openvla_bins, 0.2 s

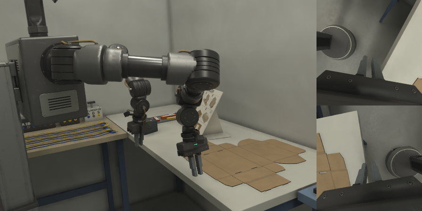R 144 246 1044, 18 98 4, -86 18 -47, 14. L -96 187 1398, -5 93 37, 79 -19 58, 14. Base. Camera 540, -7 -98 -21

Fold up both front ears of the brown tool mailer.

128 128 128 128 128 128 33 128 128 128 128 128 128 32 148 128 123
